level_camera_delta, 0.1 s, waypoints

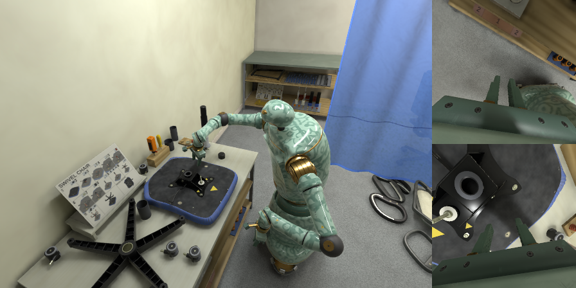R -173 942 1183, -18 97 15, -57 -23 78, 48. L 153 1144 732, -22 97 -1, 13 4 99, 18. Base. Camera 1745, -3 57 82, 100 5 0

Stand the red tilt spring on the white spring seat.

R472529609505564524500 L500500500500500501500 B500500500
